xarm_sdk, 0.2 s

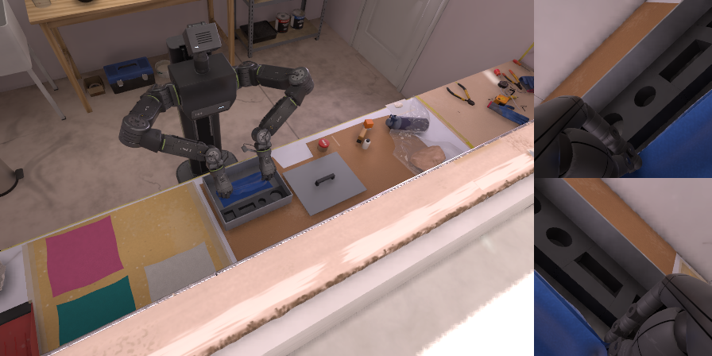R 541 -93 64, -1 4 -100, 100 6 -1, 0, tips 11 36 103, 18 41 105, 2 43 106, -11 38 102, -23 40 91. L 535 84 67, -1 -3 -100, -100 4 0, 0, tips 13 -42 103, 18 -40 105, 3 -40 104, -11 -38 102, -24 -40 92. Base. Camera 1217 -342 1248, -47 31 -83, 45 89 7
right.set_servo_cartesian([540.9, -93.3, 64.0, -179.7, -2.3, 93.5])
right.set_gripper_position(0)
right.move_thumb(10.8, 36.3, 103.1)
right.move_index(18.3, 41.4, 105.3)
right.move_middle(2.1, 42.6, 105.8)
right.move_ring(-11.0, 37.9, 102.4)
right.move_little(-22.7, 39.9, 91.3)
left.set_servo_cartesian([535.0, 83.8, 66.9, 179.8, -1.9, -92.4])
left.set_gripper_position(0)
left.move_thumb(12.9, -41.6, 102.5)
left.move_index(18.4, -39.6, 104.7)
left.move_middle(3.1, -39.9, 104.2)
left.move_ring(-10.6, -38.5, 102.4)
left.move_little(-23.6, -39.7, 91.8)
base.move(0.0, 0.0, 0.0)

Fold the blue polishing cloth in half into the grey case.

right.set_servo_cartesian([545.0, -94.3, 56.4, -179.9, -2.3, 93.6])
right.move_thumb(18.8, 71.6, 78.4)
right.move_index(15.0, 19.2, 92.2)
right.move_middle(4.1, 29.6, 97.7)
right.move_ring(-10.9, 37.8, 102.3)
right.move_little(-22.6, 39.8, 91.3)
left.set_servo_cartesian([537.1, 84.7, 57.2, 180.0, -1.9, -92.3])
left.move_thumb(18.9, -74.4, 78.3)
left.move_index(14.7, -18.1, 92.5)
left.move_middle(4.5, -29.3, 98.4)
left.move_ring(-10.6, -38.4, 102.4)
left.move_little(-23.5, -39.7, 91.8)
base.move(0.0, 0.2, 0.0)
